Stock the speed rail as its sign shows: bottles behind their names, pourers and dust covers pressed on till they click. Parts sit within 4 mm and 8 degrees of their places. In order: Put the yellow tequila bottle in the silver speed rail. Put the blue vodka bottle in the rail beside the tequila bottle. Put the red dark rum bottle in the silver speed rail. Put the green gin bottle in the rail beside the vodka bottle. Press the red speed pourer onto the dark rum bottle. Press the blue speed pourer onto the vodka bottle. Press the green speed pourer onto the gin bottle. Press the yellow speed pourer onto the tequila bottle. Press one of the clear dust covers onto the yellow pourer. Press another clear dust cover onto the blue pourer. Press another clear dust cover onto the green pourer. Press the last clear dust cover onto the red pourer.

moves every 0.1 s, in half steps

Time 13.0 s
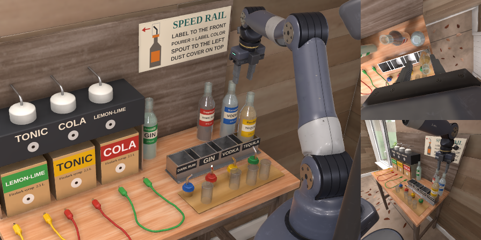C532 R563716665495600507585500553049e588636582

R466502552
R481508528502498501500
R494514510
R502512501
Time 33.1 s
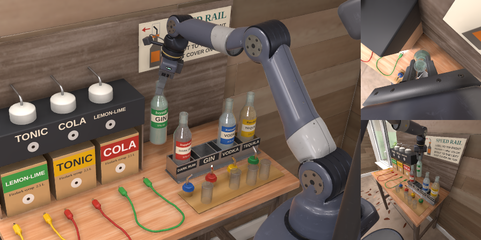C532 R495715636474597501503500600027e566637572

R615482482500482500500
R613482478500482500500
R608484472500482500500
R599486467500484500500
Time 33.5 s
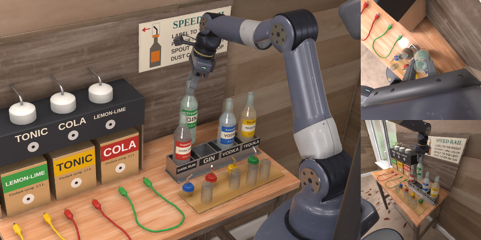C532 R522711631474596497488500599027e580627565

R576490470500486500500
R549496479501490498500
R525506490
R508512497500498500500
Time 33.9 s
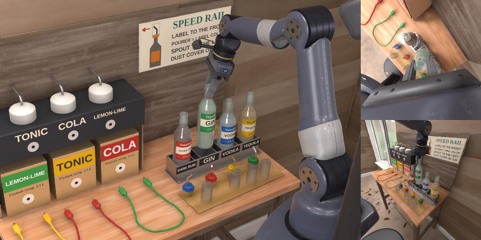C532 R534712627475597496481499598027e586623560

R503508500
R503502500
hold
R501496498
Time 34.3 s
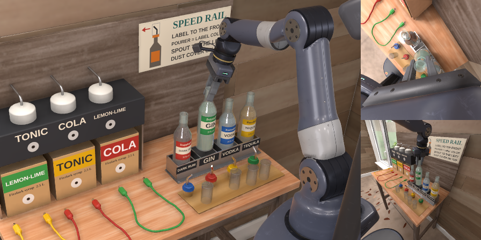C532 R534714627474597495480500598027e586623561

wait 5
R501496498
R500496497
hold
R501494498
hold
R503496500
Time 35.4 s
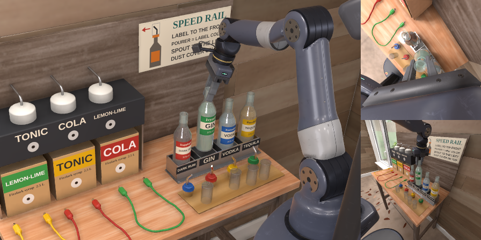C532 R534714627474597495480500598027e585623561

R503506500
R501518498
R501532498
R501544498
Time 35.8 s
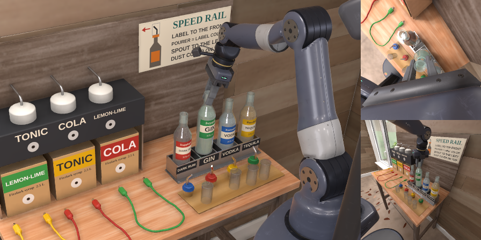C532 R534719627474597495480499598027e585624562

R501550498498500499500
R501548498
R501536498
R503518500
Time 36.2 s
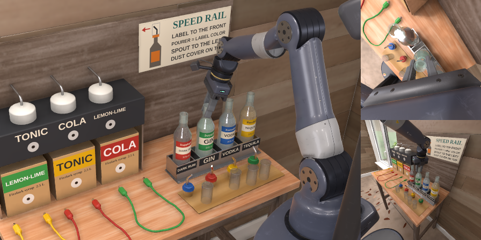C532 R533730627475597495480500598027e582627567

R503504500
hold
hold
R501500498502500501519
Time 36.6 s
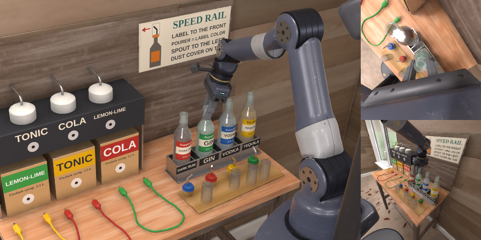C532 R534731627475597495480500598027e582627567

R501498498
hold
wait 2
R501500498
hold
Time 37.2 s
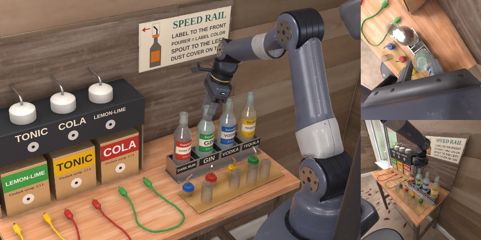C532 R534731627474597495480500598046e582627567

hold
R501484498
R501466498
R503448497498502499500
R502438494500504497500
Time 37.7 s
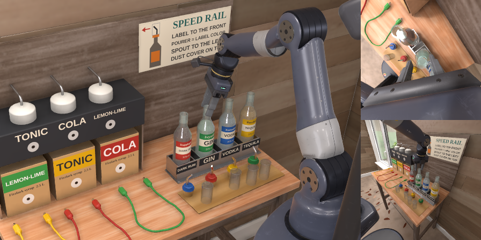C532 R534724627475597495481500598046e583626565

R504452480501508496500
R508478460501514493500
R512504431501520490500
R517520412500524487500
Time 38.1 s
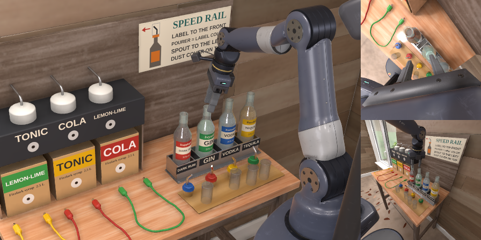C532 R535719618480598498491500600046e586621556

R517538409500526487500
R515558421499528486500
R511584441497530485500
R509602458497530485500
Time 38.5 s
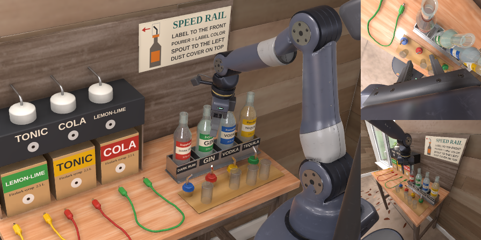C532 R539732601491600501512500599046e585619549

R507606477496528486500
R506598490496524489500
R503570497498516493500
R501540498
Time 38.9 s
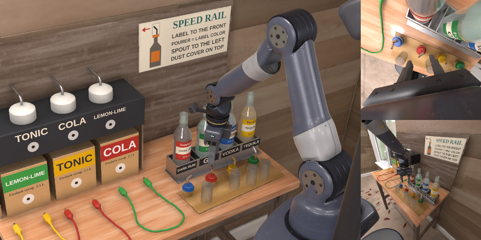C532 R540752598500600500529500596046e575626559

R501518498
R503508500
hold
hold
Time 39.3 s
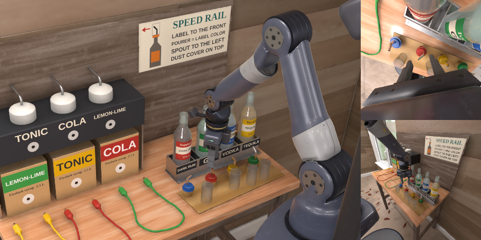C532 R540755598500600500530500596046e573627561

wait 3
R502510501500500500497
R502522501
R502536501
R503546500
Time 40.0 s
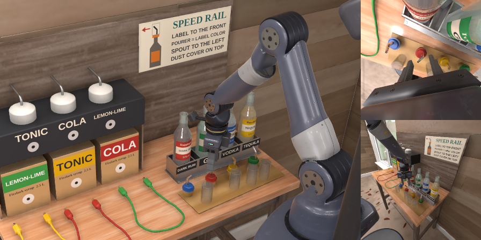C532 R540759598500600500530500596043e571629563

R503550500
R501544498
R500532500500500500497
R500522500
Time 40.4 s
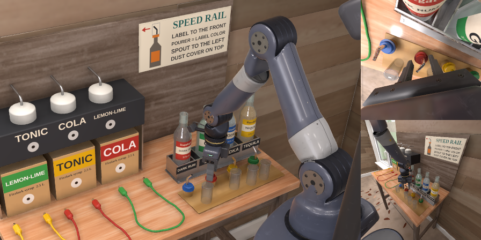C532 R540768598500600500530500596042e566635569

hold
hold
R501498498500500500460
hold
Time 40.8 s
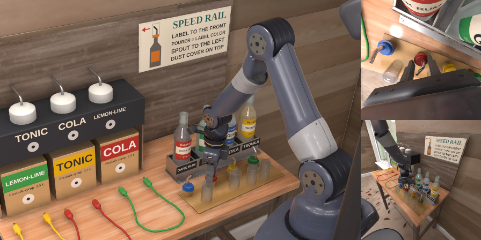C532 R540770598500600500530500596035e566635570

hold
hold
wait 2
R501482498
R501462498
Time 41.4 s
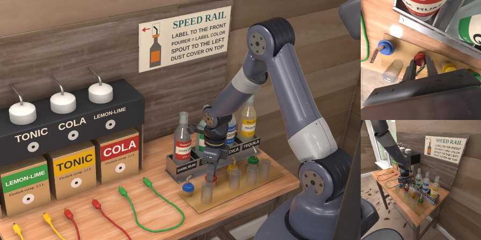C532 R540769598500600500530500596027e566635569

R503430500500508500500
R502402501500518500500
R497384503499528502500
R492378506499532502500
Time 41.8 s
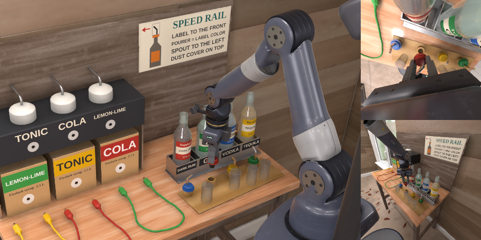C532 R540752598500600500538500592027e576625558

R482378511500534500500
R473382519500536500500
R458392530500536500500
R445402540500536500500
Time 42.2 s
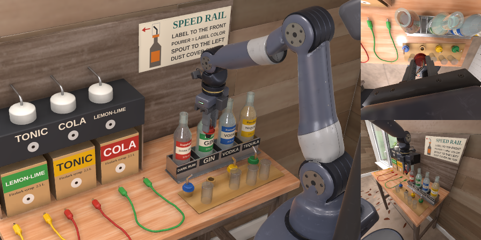C532 R534724603500600500564500577027e582620549

R432420549498534499500
R426438553499532502500
R438460545499524502500
R458478530500516500500
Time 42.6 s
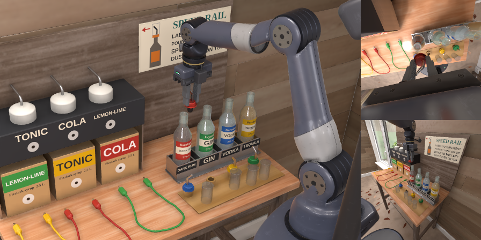C532 R519709613500600499580500561027e575624555

R479498516502510501500
R493512505
R500512500500502500500
R501506498
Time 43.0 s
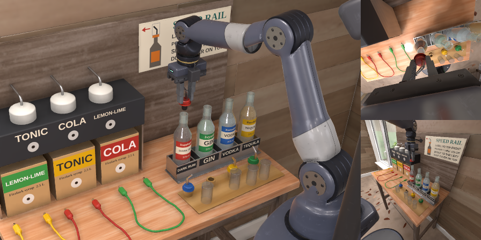C532 R516711615500600500582500557027e573626557

hold
R503500500
hold
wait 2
R502502501500504500500
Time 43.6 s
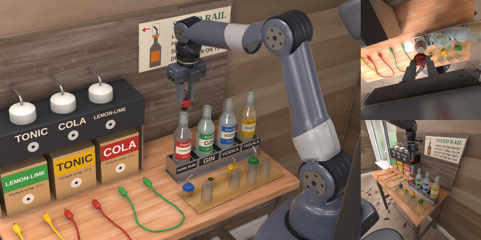C532 R516711615500600500583500556027e573626557

R500508503500510500500
R502514504500514500500
R502520504500516500500
R502524501
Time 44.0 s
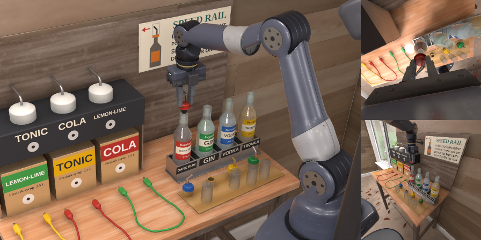C532 R516715616500600500588500547027e572627559

R502528501
R501528498
R501528498
R501524498
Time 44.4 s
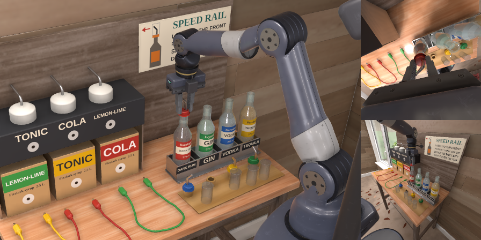C532 R516721616500600500588500547027e570628560

R503520500
R502524501
R502530501500502500500
R502532501
